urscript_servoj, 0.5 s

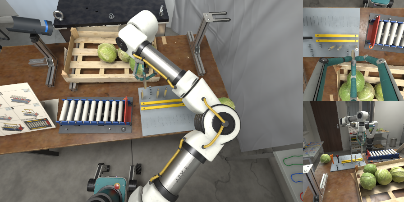R joints 117 44 -94 95 105 -99 -17, 636 -236 250, 0 0 -100, 36 93 0, 10, tips 0 -11 198, 9 6 199, -10 6 198. Torso joints 253. Base. Camera 227 -263 868, 41 -2 -91, 3 -100 3
servoj([2.0501, 0.7679, -1.6370, 1.6625, 1.8337, -1.7261, -0.2938])
rq_move(241)
set_thumb([0.000, -0.011, 0.198])
set_index([0.009, 0.006, 0.199])
set_middle([-0.010, 0.006, 0.198])
set_torso([0.253])
set_base([0.000, 0.000, 0.0000])

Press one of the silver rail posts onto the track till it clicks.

servoj([2.0765, 0.5436, -1.5959, 1.6330, 1.8996, -1.7131, -0.1004])
rq_move(211)
set_thumb([0.000, 0.013, 0.188])
set_index([-0.022, -0.015, 0.182])
set_middle([0.021, -0.012, 0.182])
set_base([0.000, 0.000, -0.0001])
